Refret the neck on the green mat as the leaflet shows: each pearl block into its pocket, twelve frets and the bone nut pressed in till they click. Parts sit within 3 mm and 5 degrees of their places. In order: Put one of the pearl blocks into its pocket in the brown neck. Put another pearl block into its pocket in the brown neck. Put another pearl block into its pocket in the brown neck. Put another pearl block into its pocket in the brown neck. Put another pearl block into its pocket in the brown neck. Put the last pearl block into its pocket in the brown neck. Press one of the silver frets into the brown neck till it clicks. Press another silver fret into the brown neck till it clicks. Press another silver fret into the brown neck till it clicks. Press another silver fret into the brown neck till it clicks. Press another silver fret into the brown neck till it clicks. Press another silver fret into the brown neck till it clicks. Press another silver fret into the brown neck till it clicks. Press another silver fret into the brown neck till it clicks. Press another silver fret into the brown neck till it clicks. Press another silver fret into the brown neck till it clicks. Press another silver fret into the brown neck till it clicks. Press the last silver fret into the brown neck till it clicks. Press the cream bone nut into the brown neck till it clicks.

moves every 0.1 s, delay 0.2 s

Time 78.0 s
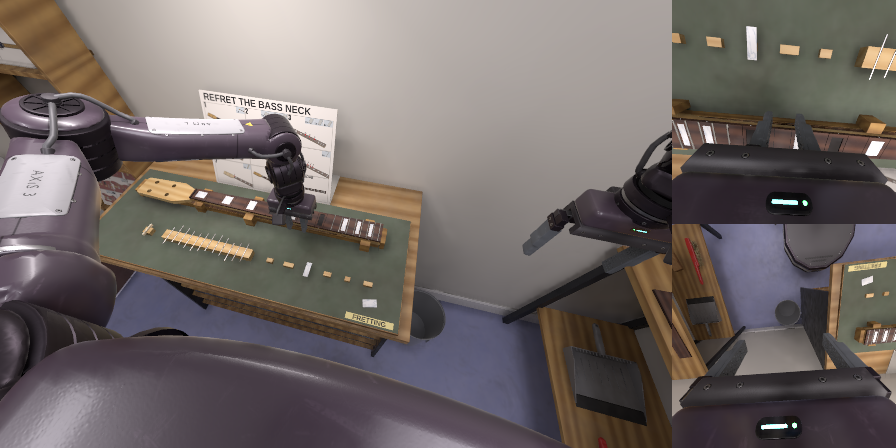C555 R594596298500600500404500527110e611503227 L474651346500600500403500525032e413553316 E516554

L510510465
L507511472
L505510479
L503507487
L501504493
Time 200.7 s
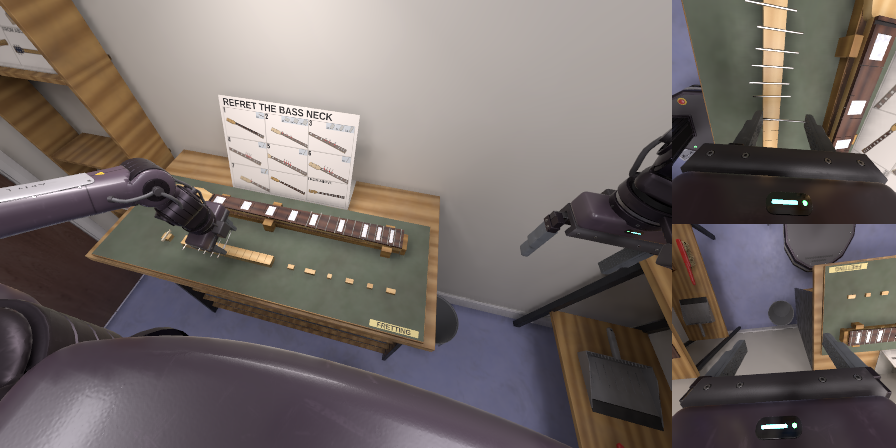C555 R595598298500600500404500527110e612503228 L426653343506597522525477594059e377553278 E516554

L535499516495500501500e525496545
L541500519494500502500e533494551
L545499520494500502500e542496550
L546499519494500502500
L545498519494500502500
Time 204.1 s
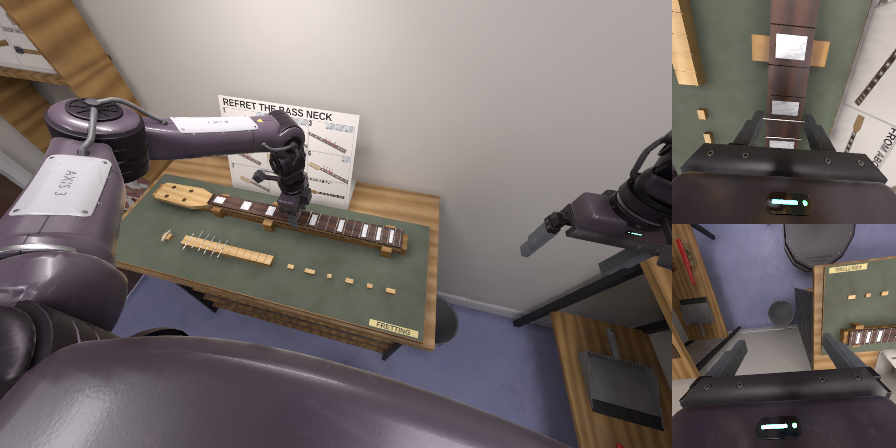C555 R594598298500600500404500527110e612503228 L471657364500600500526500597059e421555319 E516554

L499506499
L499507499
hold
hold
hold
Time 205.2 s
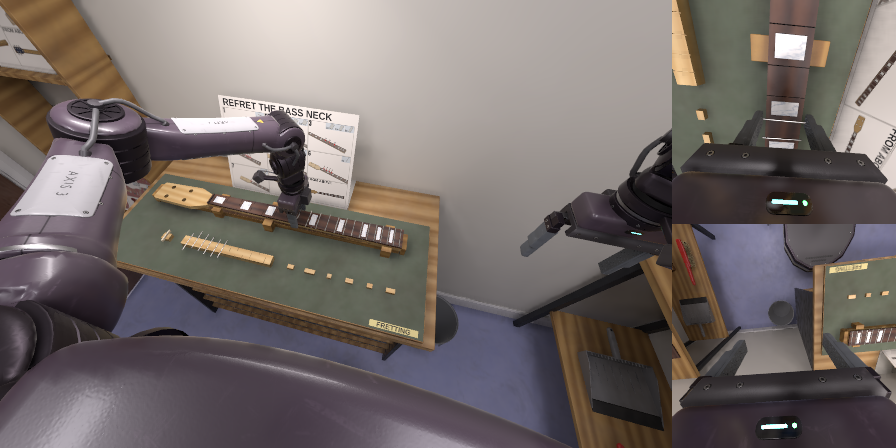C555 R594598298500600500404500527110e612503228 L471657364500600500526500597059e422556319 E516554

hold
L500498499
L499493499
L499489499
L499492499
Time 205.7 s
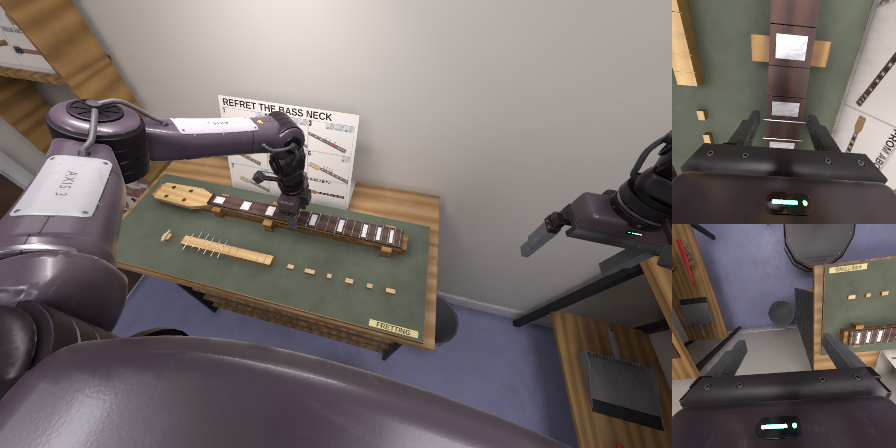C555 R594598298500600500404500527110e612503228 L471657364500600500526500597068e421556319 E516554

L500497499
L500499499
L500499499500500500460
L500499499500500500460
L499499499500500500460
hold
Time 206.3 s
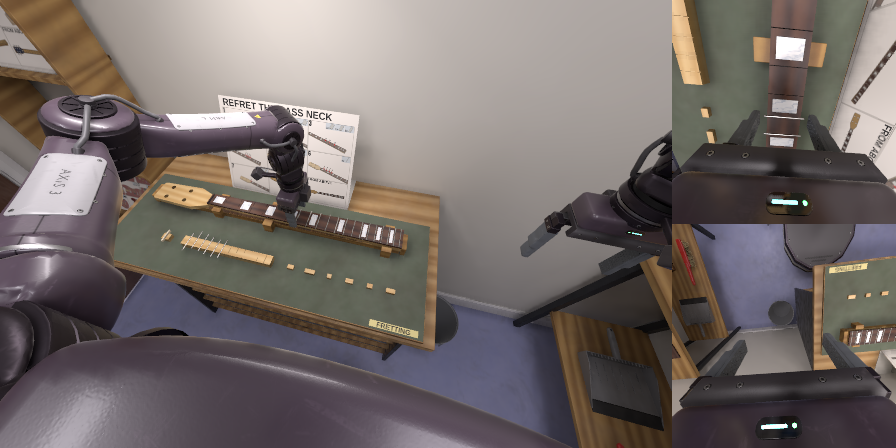C555 R594598298500600500404500527110e612503228 L471654364500600500526500597068e421554319 E516554

L499500498501500500461
hold
hold
hold
hold
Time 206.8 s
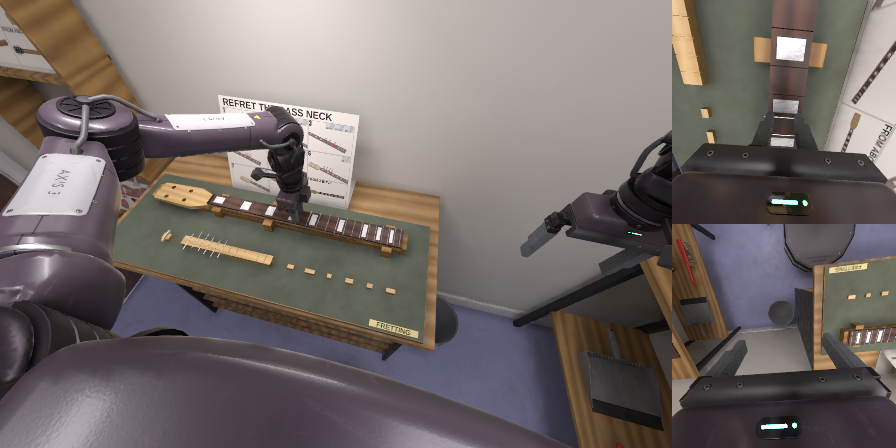C555 R594598298500600500404500527110e612503228 L471654364500600500526500597028e420554319 E516554

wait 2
L500501499
L500504499e506499502
L499507499
L499509499
hold
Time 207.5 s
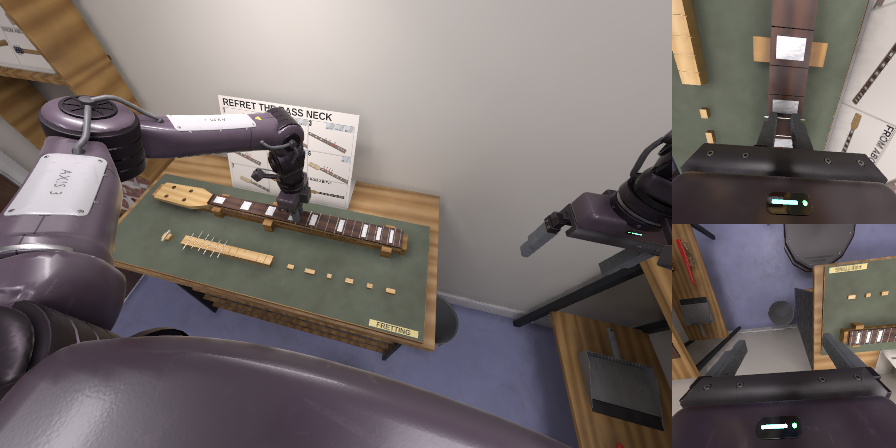C555 R594598298500600500404500527110e612503228 L471655364500600501526499597020e421554319 E516554

hold
hold
L499502499
L499496499
L499494499
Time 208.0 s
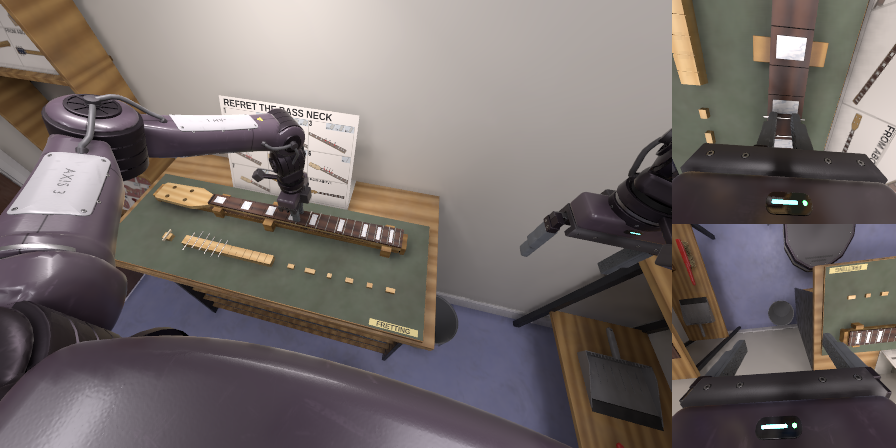C555 R594598299500600500404500527110e612503229 L471655365500600501526499597020e422554320 E516554

L497493498
L492494495
L487495492500500500540
L479497489500500500540
L471499487500500500540
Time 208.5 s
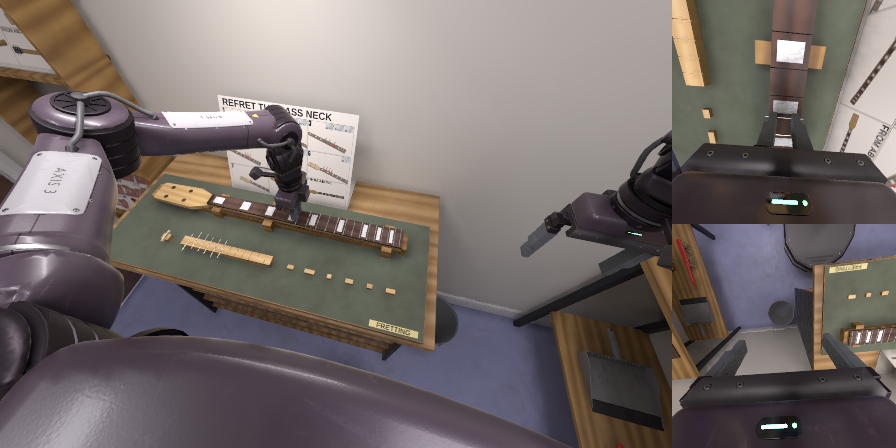C555 R594598298500600500404500527110e612503227 L470653364500600501526500597020e419553318 E516554

L463500484500500500540
L458500481500500501540
L454499479500500500538
L453499478
L453502478
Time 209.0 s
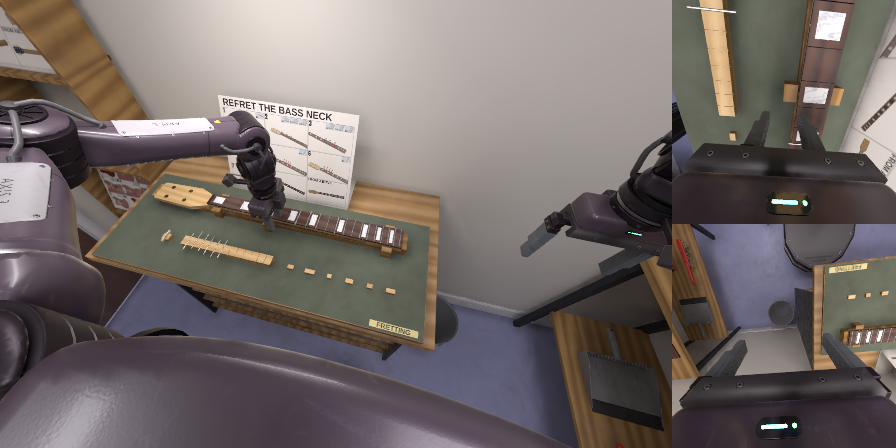C555 R594598298500600500404500527110e612503228 L450653355499600501526500597055e399552307 E516554

L455505479
L459508481
L464509483
L472509487
L479509490
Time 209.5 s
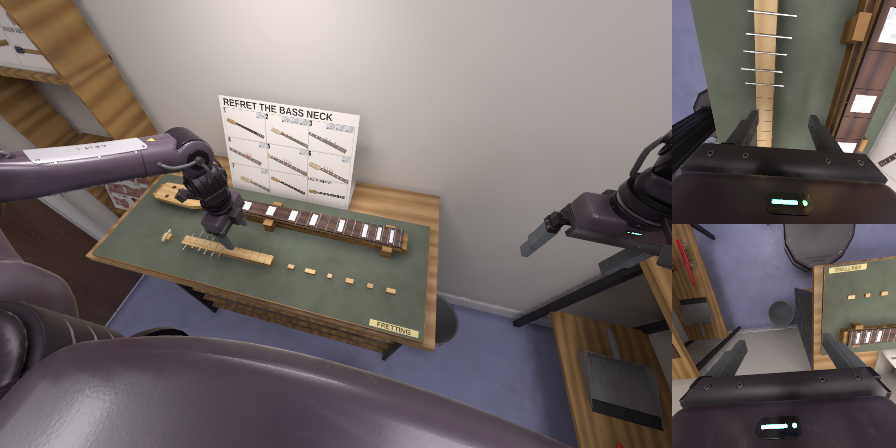C555 R595598298500600500404500527110e612503228 L428655345500600501526499597072e386553293 E516554

L487507493
L495504496
hold
L500499499
hold
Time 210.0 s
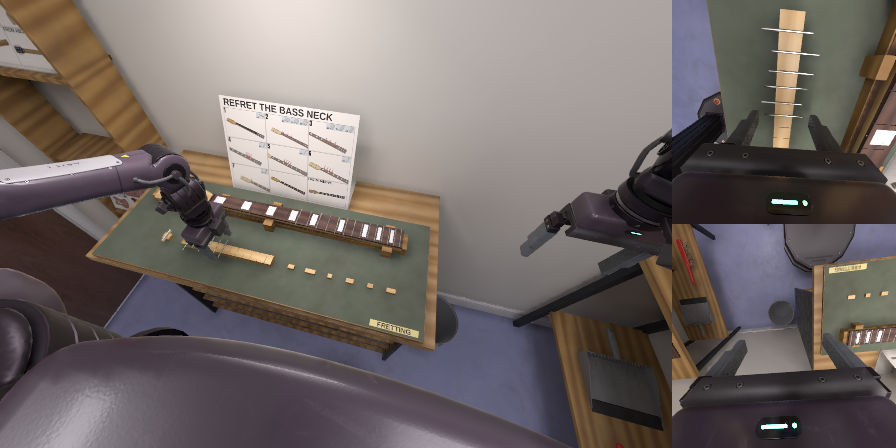C555 R595598298500600500404500527110e612503228 L418659341500600500526500597072e382554287 E516554

hold
hold
hold
hold
L501499498
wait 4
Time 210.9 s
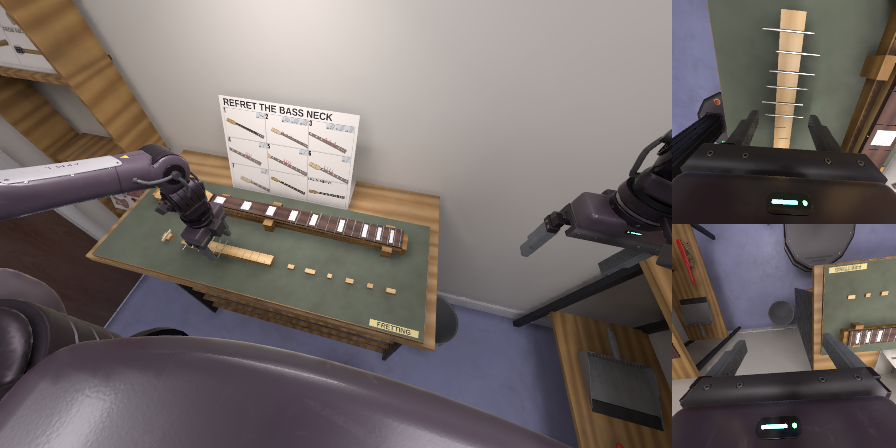C555 R595598298500600500404500527110e612503228 L418659341500600500526500597072e382554287 E516554

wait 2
L501504499
L502508499
L502509498
L501508499e504498508
L500505499e504498506
hold
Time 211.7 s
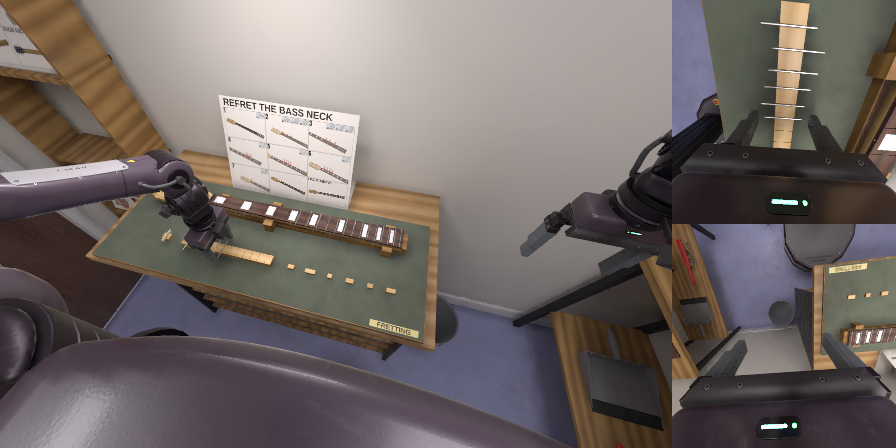C555 R595598298500600500404500527110e612503228 L418663341500600500526500597072e383554289 E516554

hold
L500498499500500499460
L500498499500500499460
L501499499500500500460
hold
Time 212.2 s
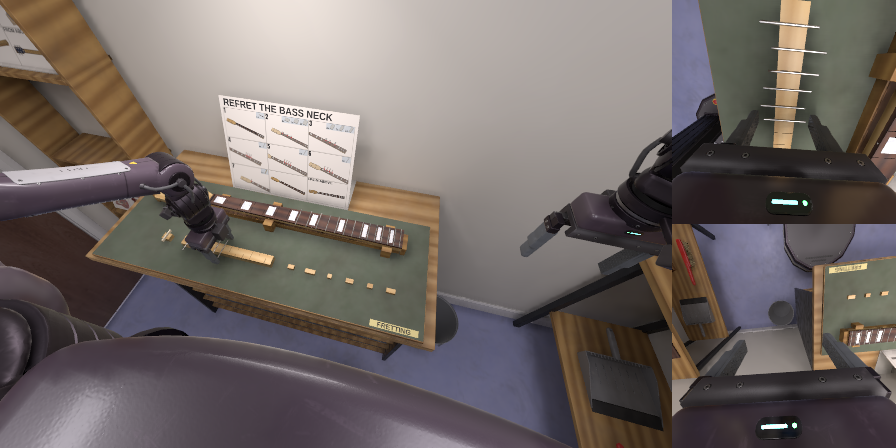C555 R594598298500600500404500527110e612503228 L418664341500600500526500597072e383554289 E516554

L501499499500500500460
L500499499500500500490
L500499499500500500490
L500498499500500500490
L501495499
L504490501
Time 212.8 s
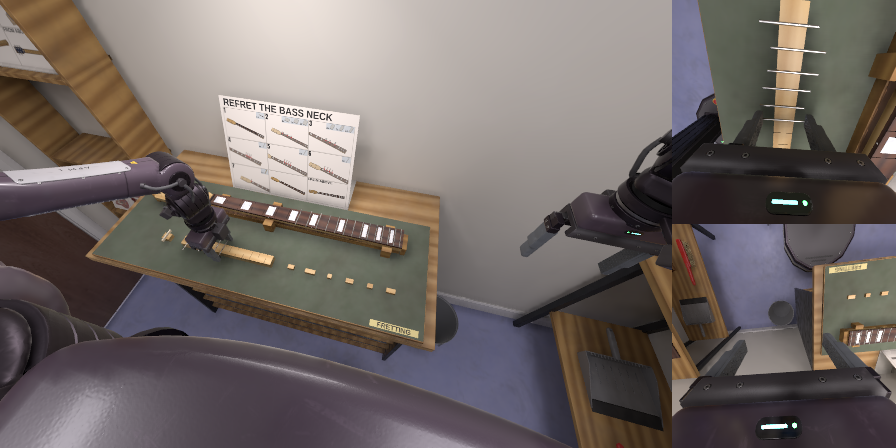C555 R595598298500600500404500527110e612503228 L418664341500600500526500597059e383554289 E516554

L507486503
L514484506
L521483510
L528484515500500501500
L534487519500500502500
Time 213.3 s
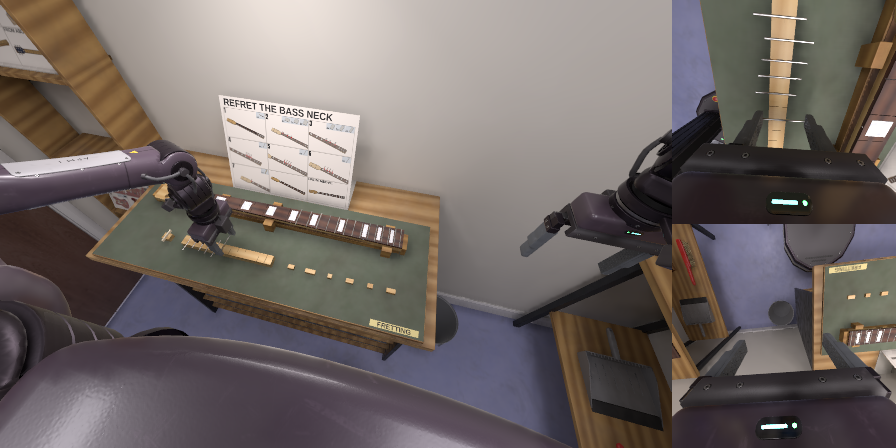C555 R595598298500600500404500527110e612503228 L424657344500600500526500597059e385553291 E516554

L539491522500500501500
L542495522500500499500
L543498523e534499532
L542499522e539498529
L537498520
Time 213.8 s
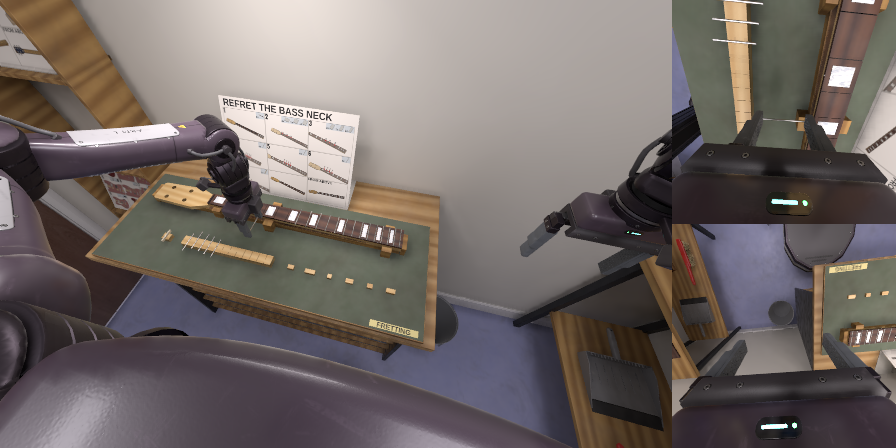C555 R594598298500600500404500527110e612503228 L443653355500600500526500597059e396552304 E516554

L532499517
L525501513
L518501509
L510501505
L505501502
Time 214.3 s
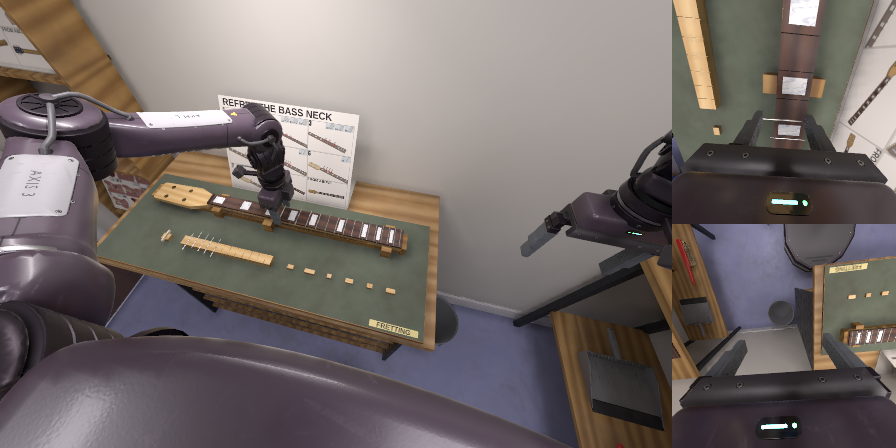C555 R594598298500600500404500527110e612503228 L461653365500600500526500597059e413552316 E516554

hold
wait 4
L499500499
hold
hold
hold
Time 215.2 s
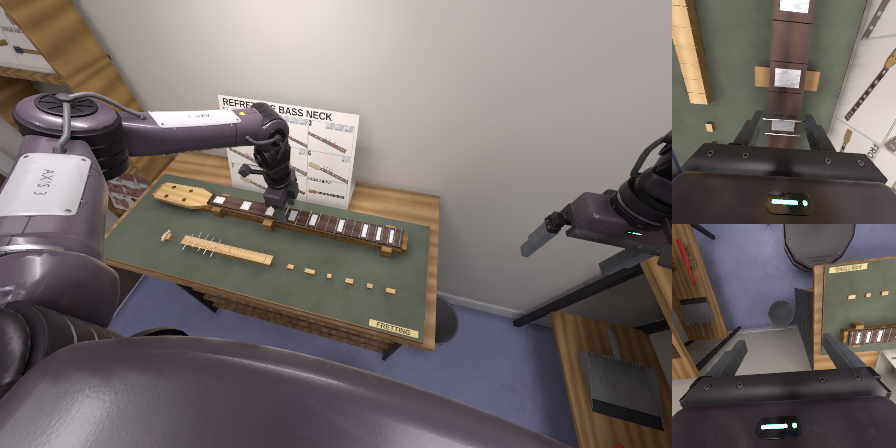C555 R594598298500600500404500527110e612503228 L463654366500600500526500597059e416553317 E516554

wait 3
L499503499
L498507499
L498507499
L499504499
L501501499
L502500498
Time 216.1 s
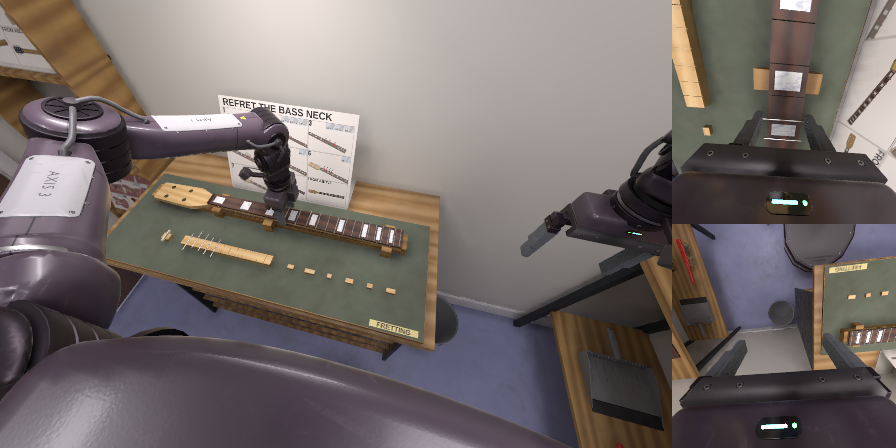C555 R594598298500600500404500527110e612503228 L462656366500600500526500597059e417554317 E516554

L501501498
L499501499
L499501499
L499503499
L499504499
L499506499
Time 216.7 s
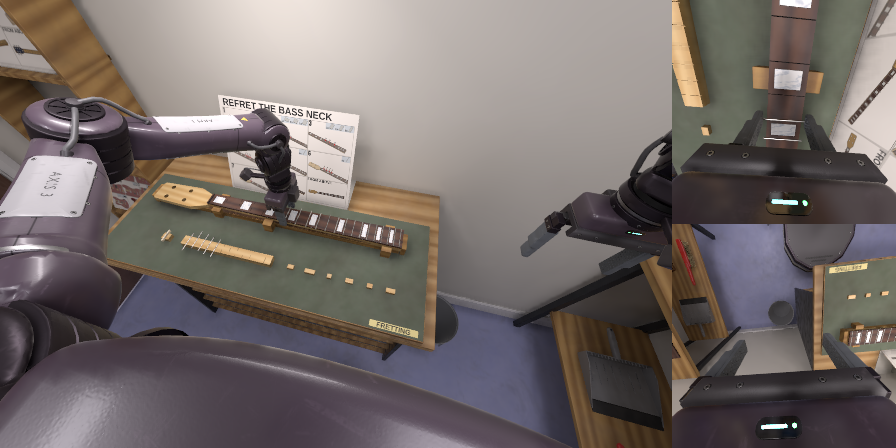C555 R594598298500600500404500527110e612503228 L463657367500600500526500597059e417554318 E516554

hold
hold
hold
L499502499
L499500498500500500510
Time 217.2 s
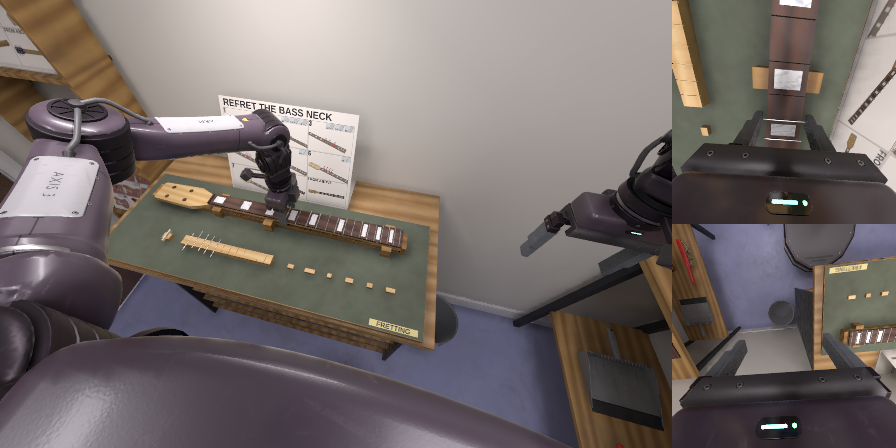C555 R594598298500600500404500527110e612503229 L463657367500600500526500597059e417555318 E516554

L499499499500500500509
hold
hold
hold
hold
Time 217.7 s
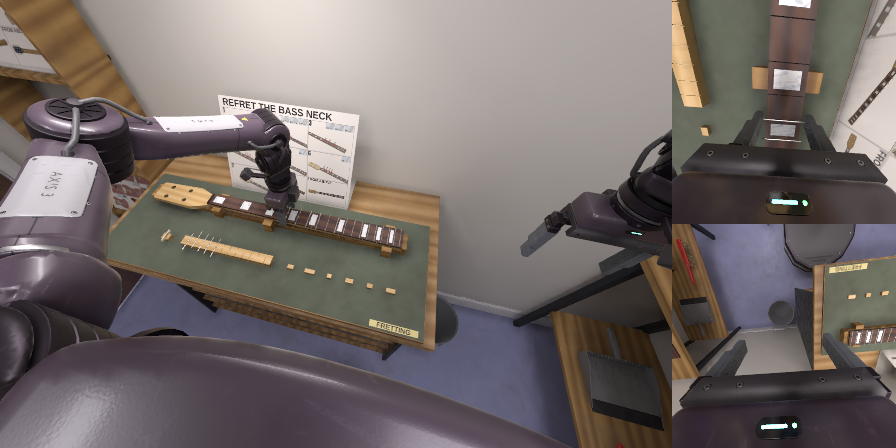C555 R594598298500600500404500527110e612503228 L463657366500600500526500597059e417555318 E516554

hold
L500494498
L500489498500500500460
L499491499500500500460
L499497499500500500490
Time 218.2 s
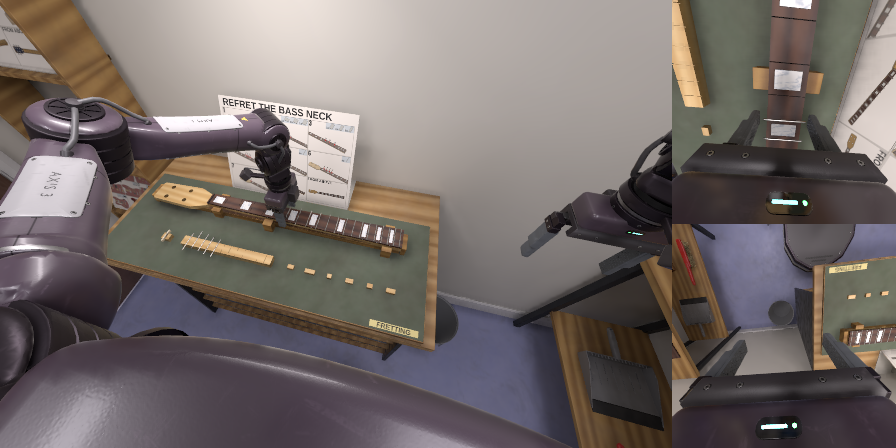C555 R594598298500600500404500527110e612503228 L463656366500600500526500597068e417554317 E516554

L500499499500500500490
L500500499500500500490
L500502499
L500504499
L499506499
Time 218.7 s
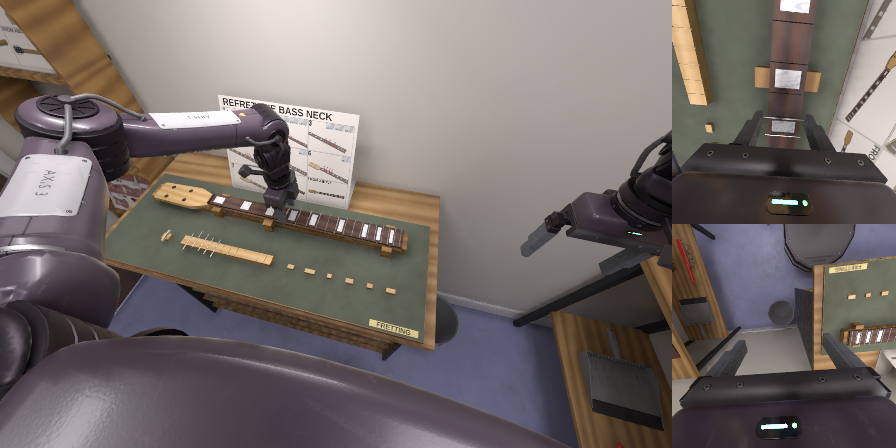C555 R594598298500600500404500527110e612503228 L463654366500600500526500597059e416553317 E516554

L499507499
L499507499
hold
hold
hold
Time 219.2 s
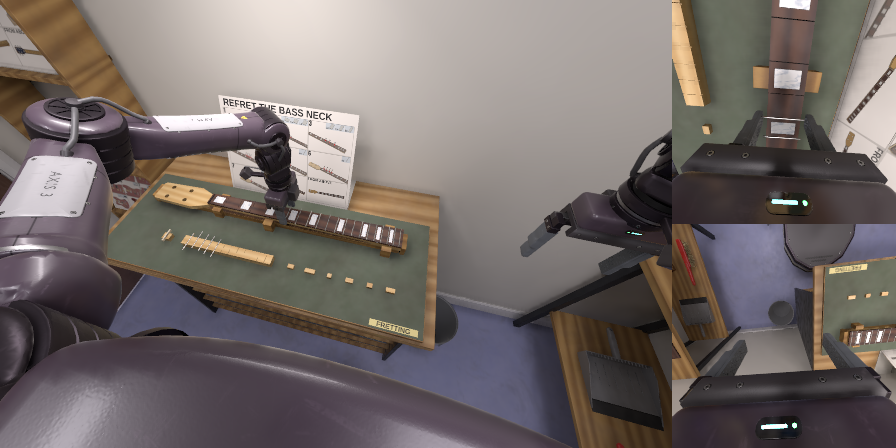C555 R594598298500600500404500527110e612503229 L463656367500600500526500597059e417555319 E516554

L499500498
L499494498
L498491498
L497490498
L493494493500500500471
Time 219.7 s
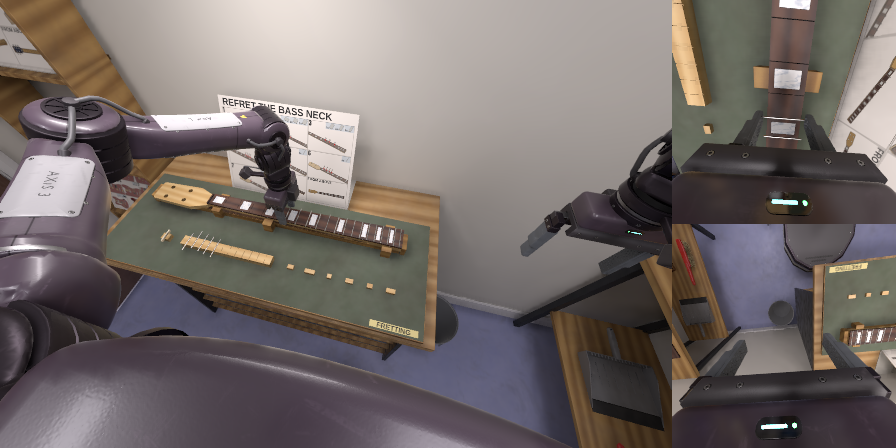C555 R594598298500600499404500527110e612503227 L463654366500600500526500597049e416553316 E516554

L493496494
hold
hold
L500500500
hold
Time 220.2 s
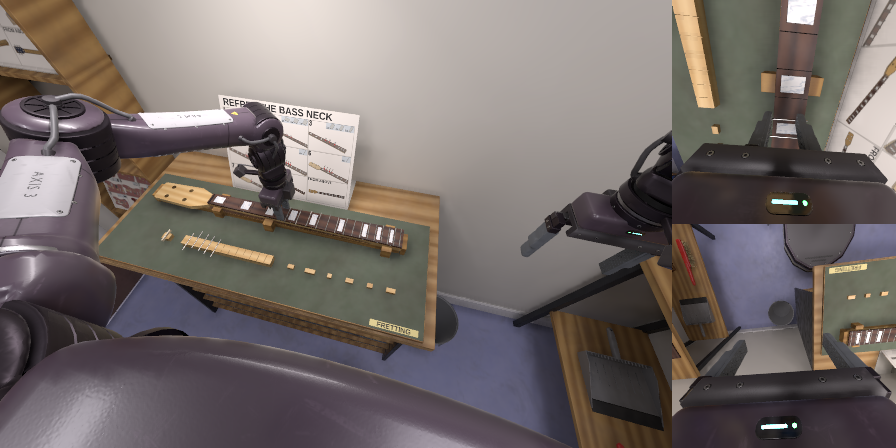C555 R594598298500600500404500527110e612503228 L461652365500600500525500597027e414553316 E516554

hold
L497498497
L494498496
L488499493
L480499489500500500540
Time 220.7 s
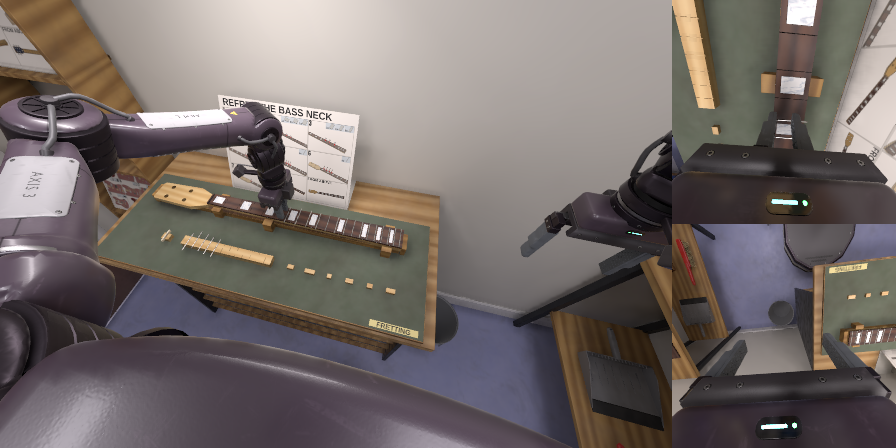C555 R594598298500600500404500527110e612503228 L460652365500600500526500597020e413553316 E516554

L471499485500500500540
L464499481500500500540
L458500478500500501540
L454500476501500501540
L453501475500500500538
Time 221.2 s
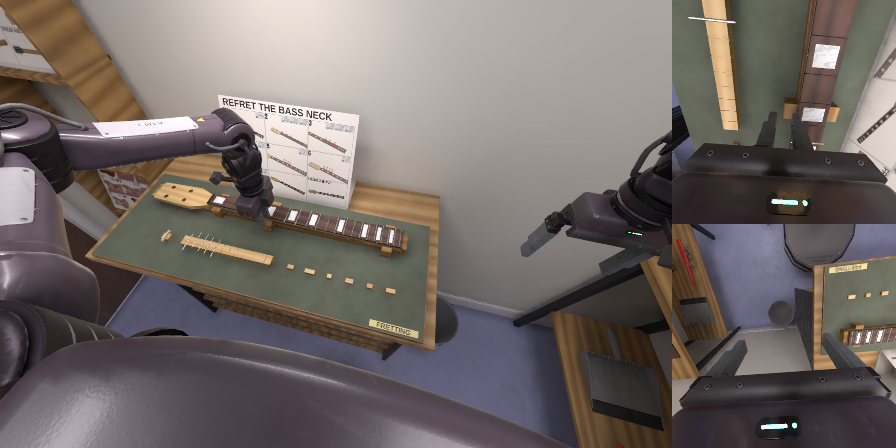C555 R594598298500600500404500527110e612503228 L443652356499600500526500597034e398552306 E516554

L454503476
L458507478
L463510480
L471510484500500500500
L479508488
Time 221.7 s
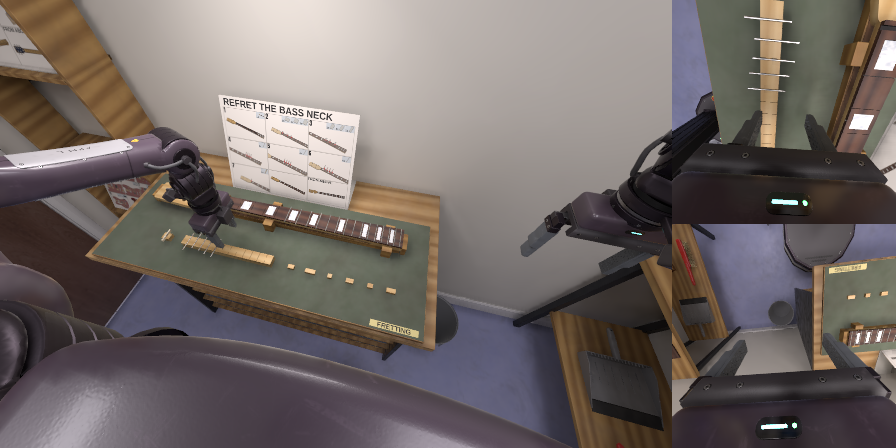C555 R595598298500600500404500527110e612503228 L421655345500600500526500597069e385553292 E516554

L488506492
L494504496
hold
hold
L501499498
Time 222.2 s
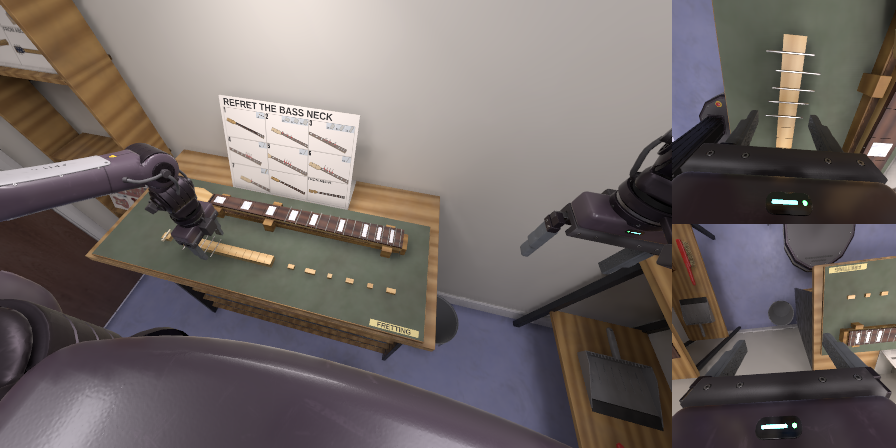C555 R595598298500600500404500527110e612503228 L412659341500600500526500597072e381554284 E516554

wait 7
L501499499
hold
L501499499
hold
hold
hold
hold
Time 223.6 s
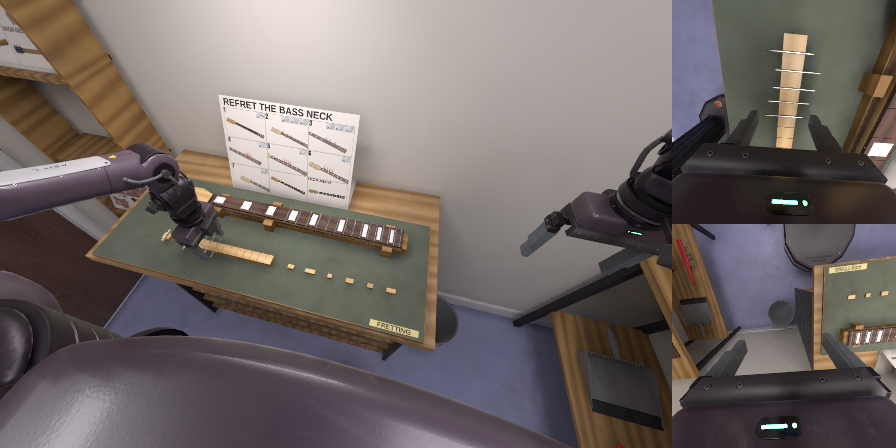C555 R595598298500600500404500527110e612503228 L412659341500600500526500597072e381554284 E516554

hold
L502505499
L503510499
L502511499
L501508499
L501504499
L500501499
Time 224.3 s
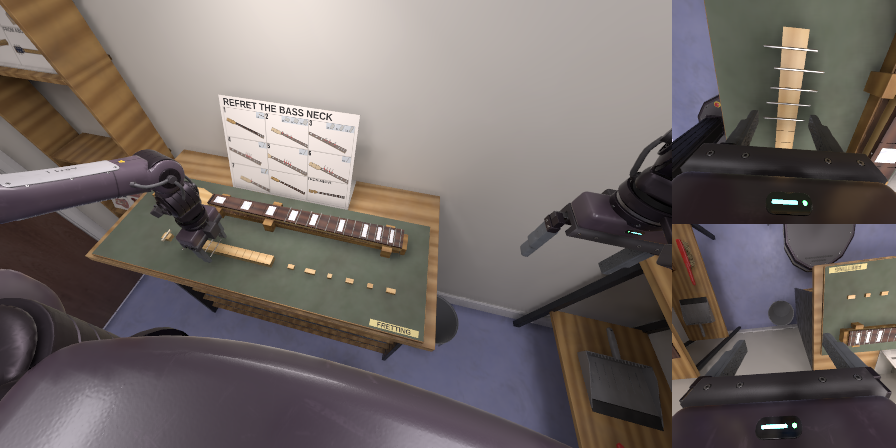C555 R595598298500600500404500527110e612503228 L413663341500600500526500597072e382555286 E516554

hold
L500499498500500500460
L501499499500500500460
L501499499500500500460
L500499499500500500460
L500499499500500500490
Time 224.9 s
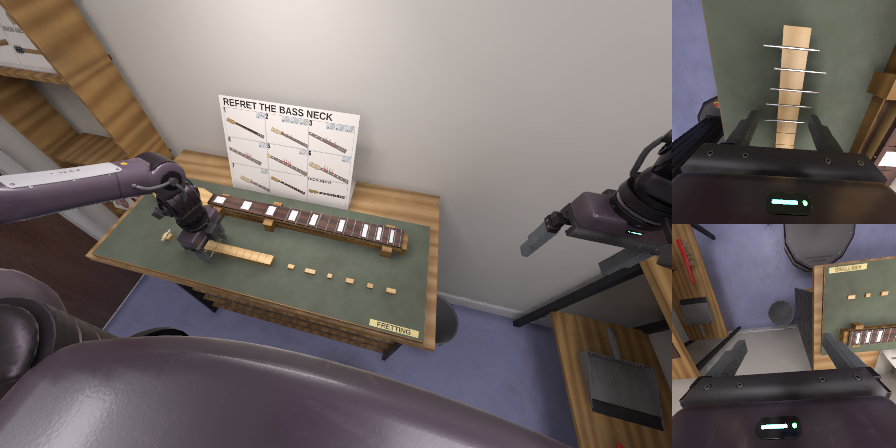C555 R595598298500600500404500527110e612503228 L413664341500600500526500597063e382555287 E516554

L500499499500500500490
L500498499500500500490
L500497499
L500496499
L500495499
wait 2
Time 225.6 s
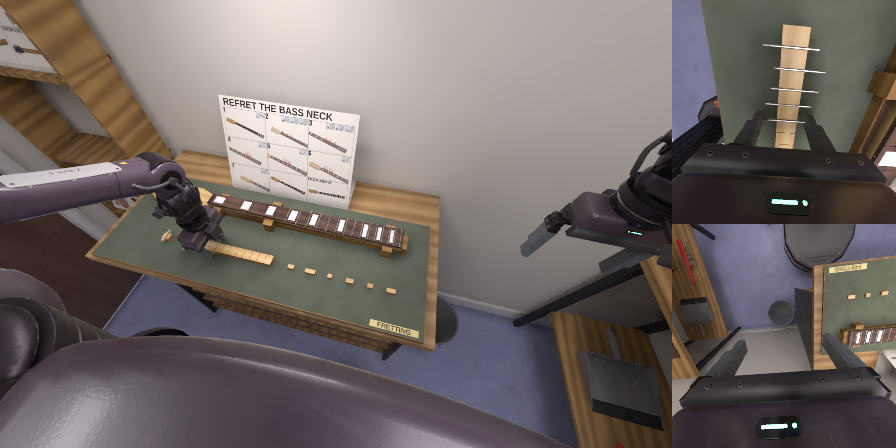C555 R595598298500600500404500527110e612503228 L413664341500600499526501597059e382555286 E516554

L500495495
L499495492
hold
hold
hold
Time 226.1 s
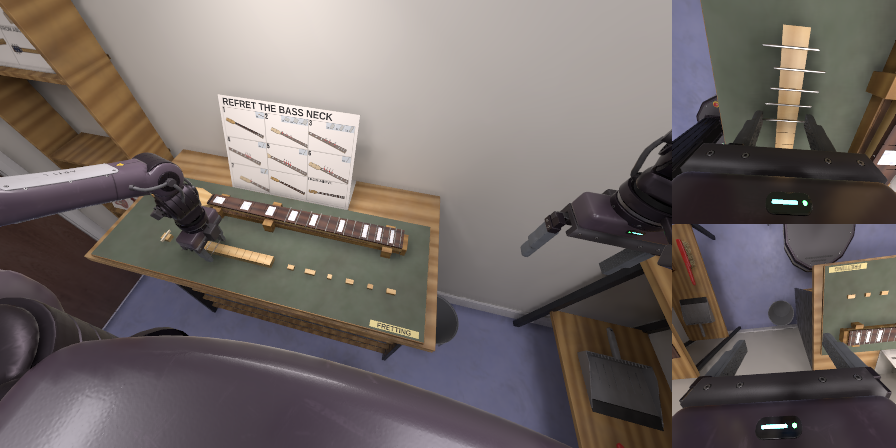C555 R595598298500600499404500527110e612503227 L413664340500600501526499597059e381554284 E516554

hold
hold
L499496492
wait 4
L498495491
hold
hold
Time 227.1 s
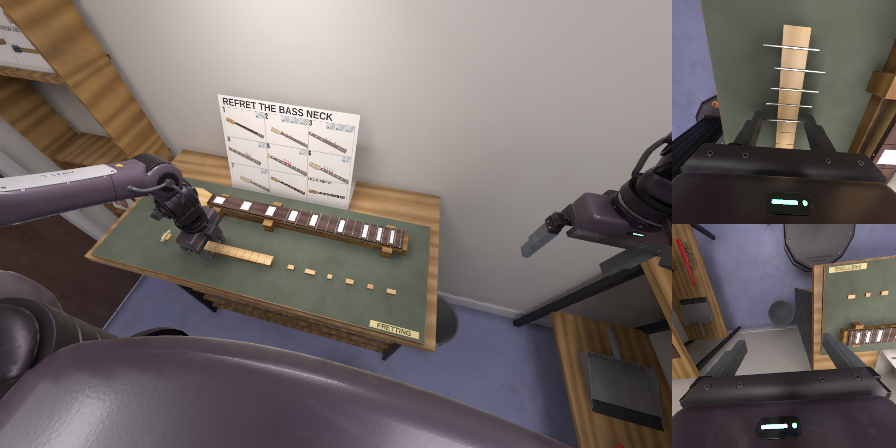C555 R594598297500600500404500527110e612503226 L413663340501600501526499597059e381554283 E516554

hold
hold
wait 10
L498496491
hold
hold
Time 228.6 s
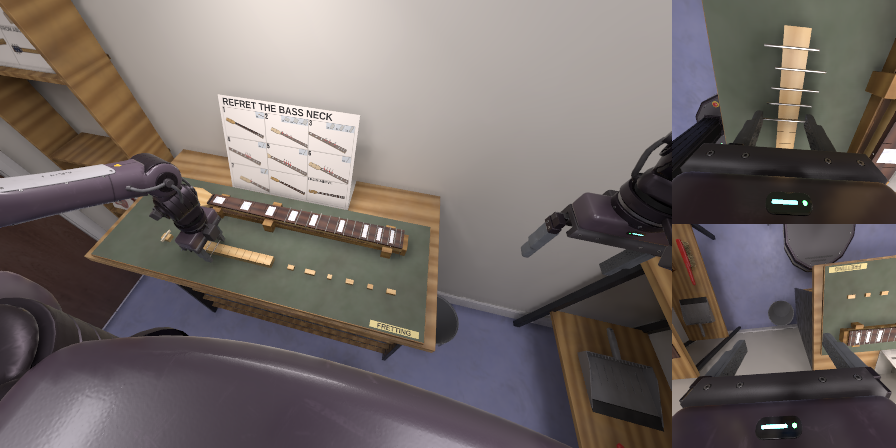C555 R594598297500600500404500527110e612503226 L413663340501600501526498597059e381554283 E516554

hold
hold
hold
L500498496
L501498500
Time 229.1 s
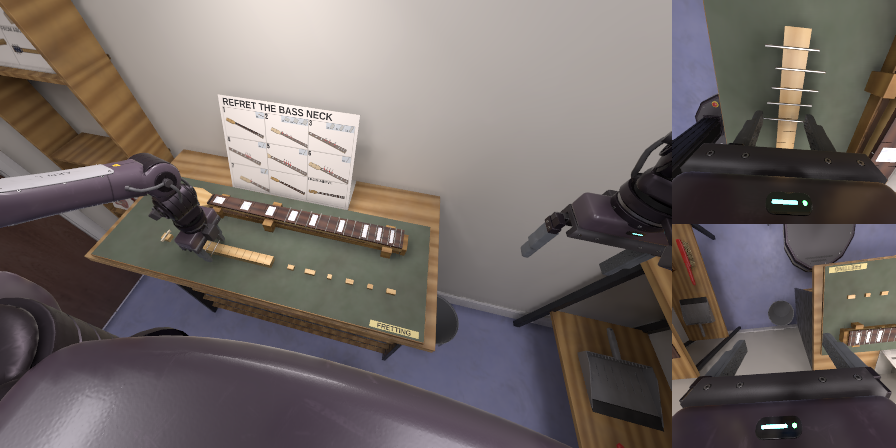C555 R594598298500600500404500527110e612503227 L413663340501600502526498597059e380554283 E516554

L501497503e506497512
L502496505
hold
hold
hold
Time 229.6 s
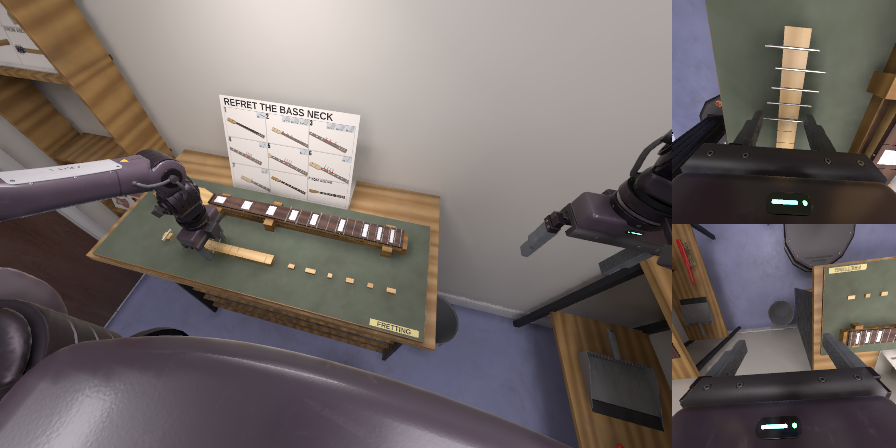C555 R595598298500600500404500527110e612503229 L413663341500600498526502597059e382554288 E516554

hold
hold
hold
L502496505
hold
hold
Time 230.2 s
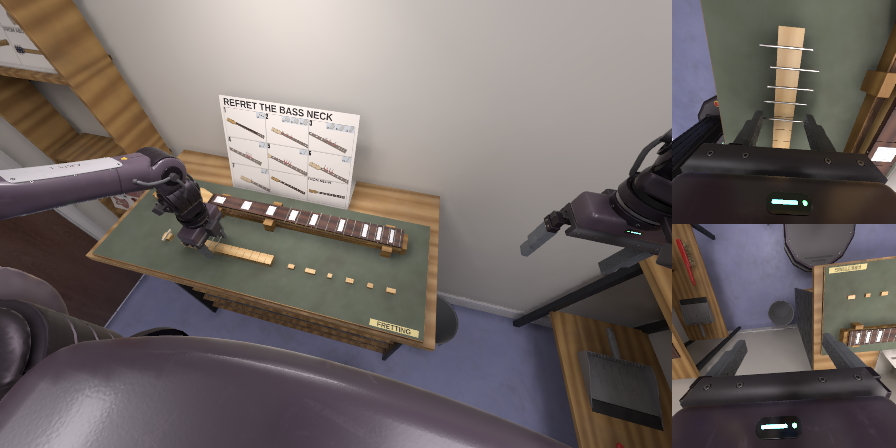C555 R595598298500600500404500527110e612503229 L414662343500600500526500597059e382554288 E516554

hold
hold
hold
hold
L500499498
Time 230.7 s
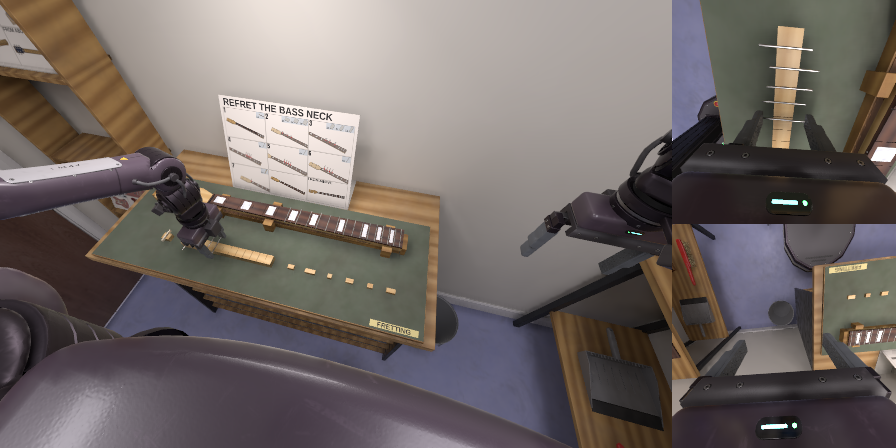C555 R595598298500600500404500527110e612503228 L414662342500600500526500597059e382554287 E516554

L500499498
hold
hold
L500497499
L502494500
L506490502
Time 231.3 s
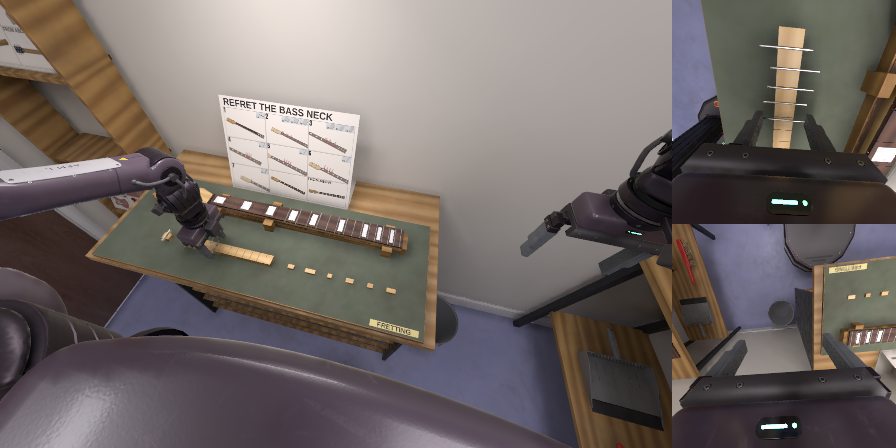C555 R595598298500600500404500527110e612503228 L414662342500600500526500597059e382554287 E516554

L511486506
L519483511
L527483516
L534487521500500501500
L540490524
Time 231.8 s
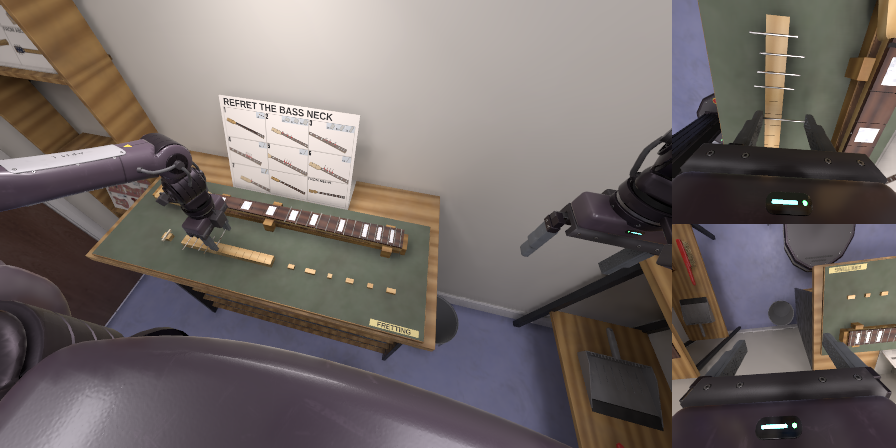C555 R595598298500600500404500527110e612503228 L420656346500600500526500597059e384553290 E516554

L543494526
L544497527501500499500e535498534
L541499524
L535498521
L528500516
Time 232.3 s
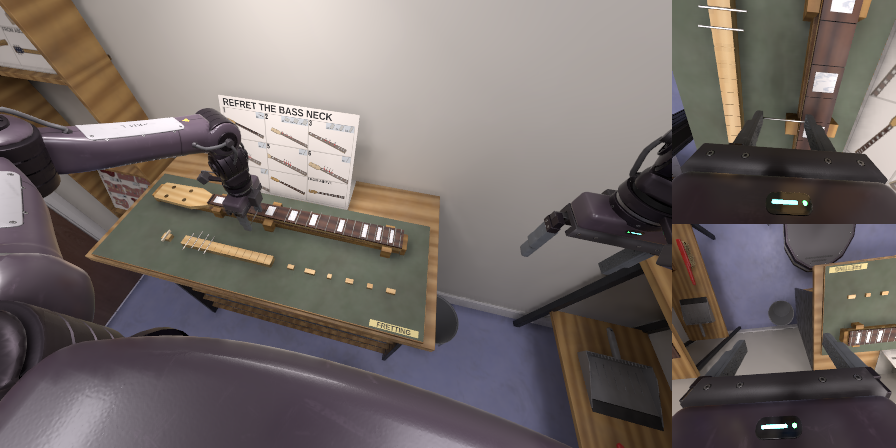C555 R594598298500600500404500527110e612503228 L442652361500600500526500597059e398552306 E516554

L521501512
L512501507
L506501503
L502500501
hold
